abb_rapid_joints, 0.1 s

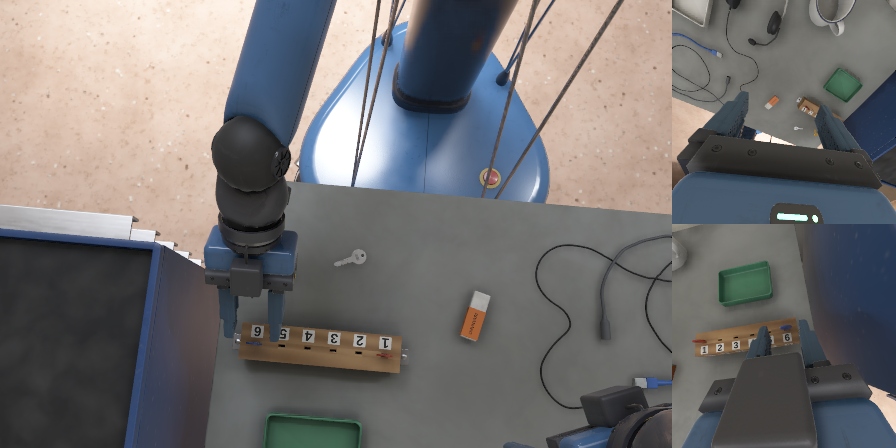R joints 13 -17 92 19 -30 -26, 463 -265 881, 73 0 -68, 1 -100 0, 42. L joints -21 23 93 0 -113 -139, 541 41 1076, 6 -3 -100, 34 -94 5, 94. Torso joints 845. Camera 477 -167 1627, -19 -2 -98, -9 100 0
T_ROB_R: MoveAbsJ [12.9,-17.1,92.2,19.3,-30.4,-25.9], vmax, fine, tool0;
T_ROB_R: g_MoveTo 42.1;
T_ROB_L: MoveAbsJ [-20.6,23.2,93.3,0.3,-112.8,-139.3], vmax, fine, tool0;
T_ROB_L: g_MoveTo 94.0;
Set_torso [845.0];

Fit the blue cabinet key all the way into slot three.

T_ROB_R: MoveAbsJ [12.7,-16.6,91.3,19.3,-30.1,-25.8], vmax, fine, tool0;
T_ROB_R: g_MoveTo 38.1;
T_ROB_L: MoveAbsJ [-20.6,23.3,93.2,0.3,-112.8,-139.3], vmax, fine, tool0;
